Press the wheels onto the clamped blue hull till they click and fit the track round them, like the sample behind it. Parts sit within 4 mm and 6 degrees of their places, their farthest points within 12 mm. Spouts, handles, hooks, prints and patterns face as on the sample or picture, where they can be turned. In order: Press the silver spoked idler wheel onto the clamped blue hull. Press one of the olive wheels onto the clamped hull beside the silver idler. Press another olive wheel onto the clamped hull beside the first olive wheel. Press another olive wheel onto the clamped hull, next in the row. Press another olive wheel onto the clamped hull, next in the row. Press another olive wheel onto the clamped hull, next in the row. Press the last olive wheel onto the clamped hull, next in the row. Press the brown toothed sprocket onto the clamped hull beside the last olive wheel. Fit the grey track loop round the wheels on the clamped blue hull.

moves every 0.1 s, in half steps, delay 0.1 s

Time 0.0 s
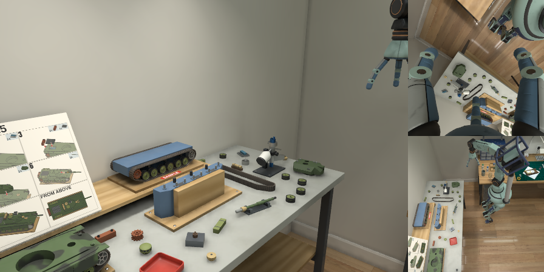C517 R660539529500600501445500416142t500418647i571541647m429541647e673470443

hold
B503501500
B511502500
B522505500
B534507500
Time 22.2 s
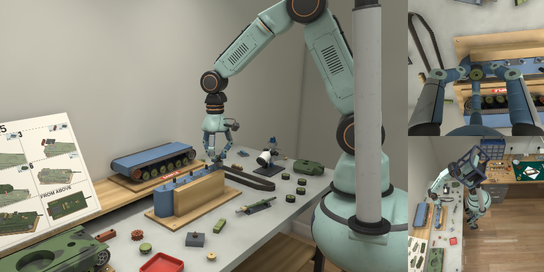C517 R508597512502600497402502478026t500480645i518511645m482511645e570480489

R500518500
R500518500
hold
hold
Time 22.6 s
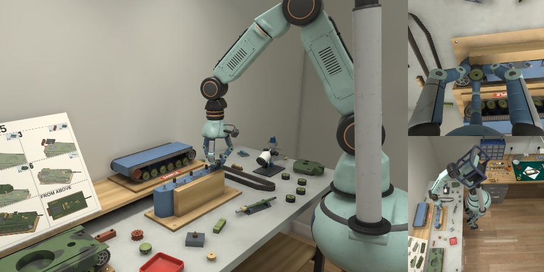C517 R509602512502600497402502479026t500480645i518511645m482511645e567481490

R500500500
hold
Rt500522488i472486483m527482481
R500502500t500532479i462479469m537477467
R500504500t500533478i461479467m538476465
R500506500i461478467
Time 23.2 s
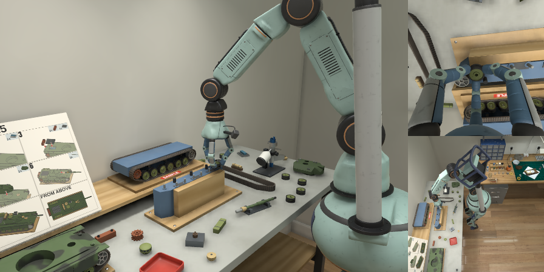C517 R509603512502600497402502479025t500481645i518511645m482510645e567481490

R500508500m539476464
R500516500
R500524500
R500530500
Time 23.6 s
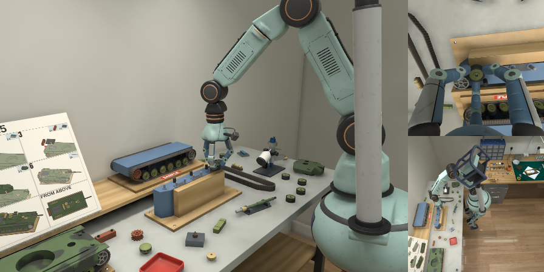C517 R509604512502600497402502479024t500481645i518511644m482510644e566482490

R500538500i462477466m539478466
R500540500
hold
R500524500i462478469m538478469
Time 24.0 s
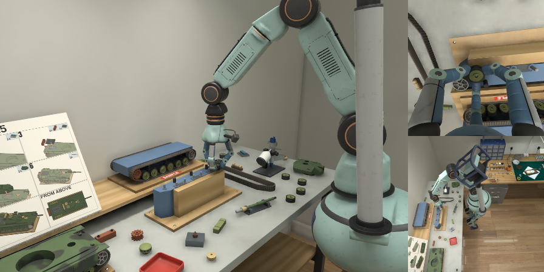C517 R508605512501600497402501479024t500481644i518510643m483510643e565482490

R500508500
R500502500
R501498499
R501496499i460479467m537477467
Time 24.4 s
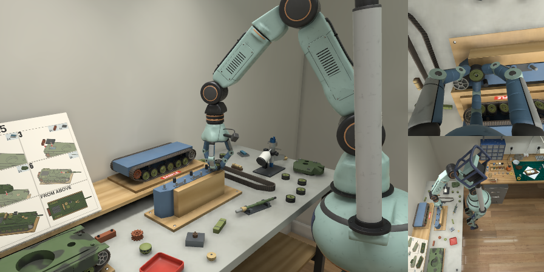C517 R508605512502600497402502479024t500481645i519509644m484511644e566482490

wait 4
R500498500t500518491i477488487m522486487
R500500500t500501500i499500500m501500500
Rt500498500i501501500m498501500
Rt500496500i503502500m497502500
Rm497501500
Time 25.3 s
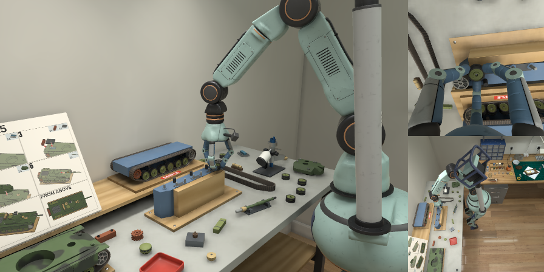C517 R508604512502600497402502479029t500478645i521510645m482513645e566482490

R500500500i502501500
R500498500i501500500
R500494500t500497501i501502501m497501501
R500474500t500496501i502503501m496501501
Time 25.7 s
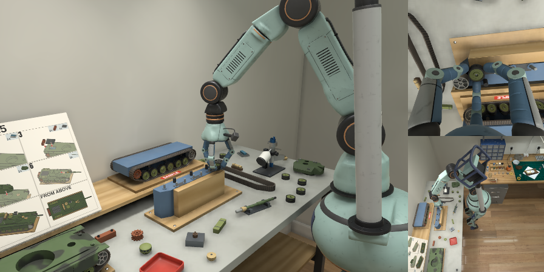C517 R508604512502600497402502479034t500476645i523511645m480513645e566482490

R506456503500502500500t500496501m496501502
R529460513500510500500t500497500i502502501m496501501
R553478527501520499500t500498500
R574494537501530499500i501501501
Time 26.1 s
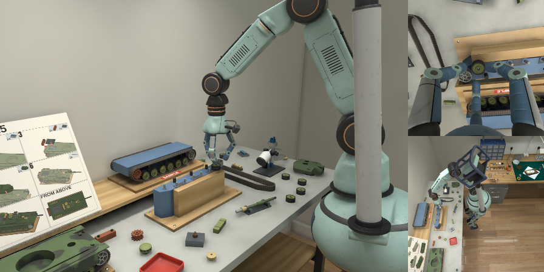C517 R511597513502600497402502482041t500472646i525514646m476514646e571479488

R585506543501534499500
R591510546503536500500
R591510546503536500500
R592510544501536499500
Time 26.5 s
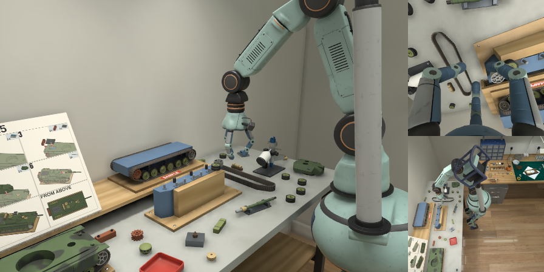C517 R528597522501600498400501507043t500471646i526515647m474515646e580475488

R592510544501536499500
R590510544503536500500
R590512544503536497500
R591512546503536497500
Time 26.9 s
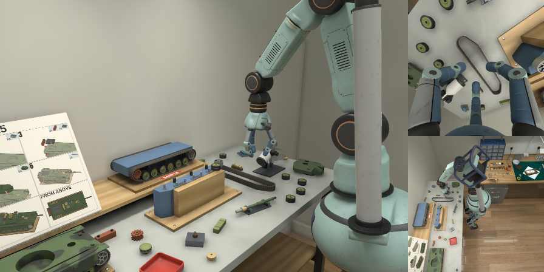C517 R548600532500600498406501533043t500471646i526515647m474515646e587473488

R590510547501536499500
R588510546501534499500
R587514544501534499500
R566534534503526500500
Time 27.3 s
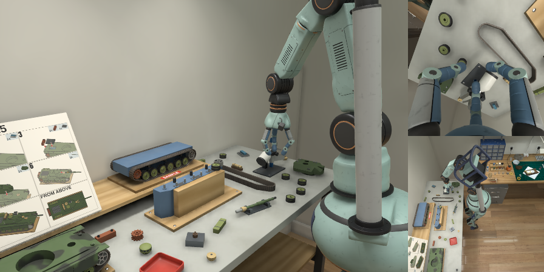C517 R570602544500600499420500560043t500471646i526515647m474515646e591474493

R541556522501516499500
R518568510
R506566503501502499500
R500544500
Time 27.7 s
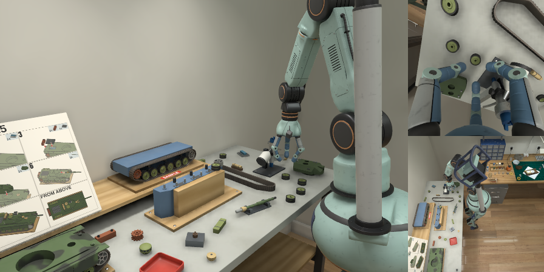C517 R578614548500600499427500568043t500471646i526515647m474515646e588479505

R500520500
R500506500
hold
R500502500
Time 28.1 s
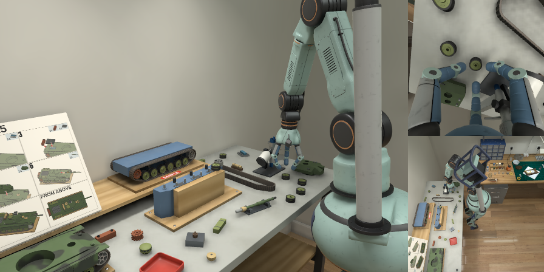C517 R578619548500600500427500568043t500471646i526515647m474515646e587480508

hold
hold
hold
R500520500
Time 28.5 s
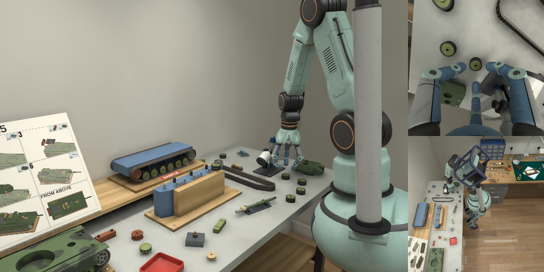C517 R578619548500600500427500568043t500471646i526515647m474515646e587480508

R501542501t500504500i496497500m504498500
R501546504
R500538503500502500500i496497500
R500522500t500504501i495498500m504498501
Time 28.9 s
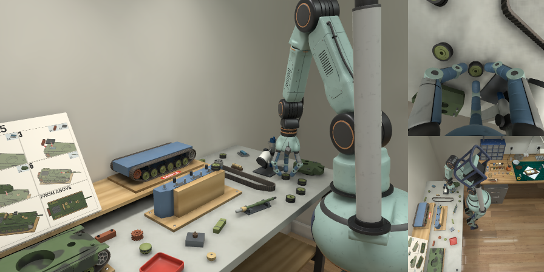C517 R578627549500600500427500568037t500474646i523513647m477513646e585484514

Ri496498500m504498500
Rt500504500m504498500
Rt500507497i490494496m509494496
Rt500513494i483490491m516491492
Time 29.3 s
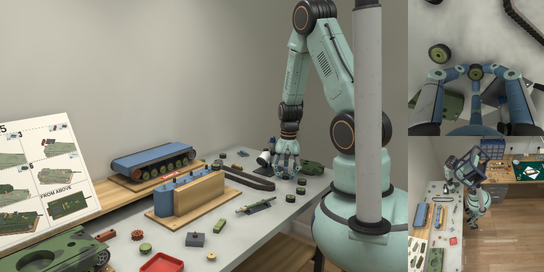C517 R578629549500600500428500569029t500477647i519511647m480512647e584485517

Rt500513494i482490490m517490491
R500496500t500511495i485491492m515492492
R500474500t500511495
R500446500t500512495i485491492m516491492
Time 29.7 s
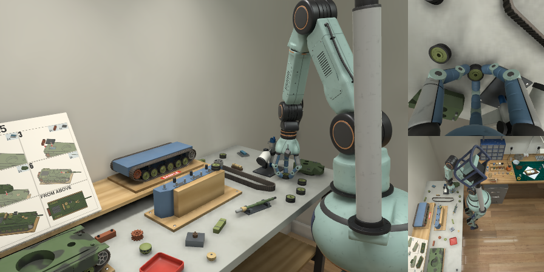C517 R578627549500600500428500569026t500479646i517510646m482510646e585484515

R497420497i484490492
R492404494i483490491m517491491
R473412487500494500500
R454430475499486499500m516491492
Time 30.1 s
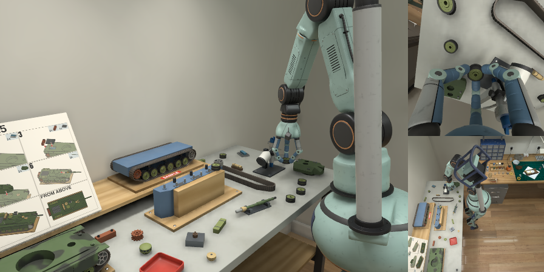C517 R577610548500600500427500569026t500479646i517510646m482510646e589477501

R433450465499478499500i484491492
R417470454500472500500
R409482449499468501500
R406484449499468501500
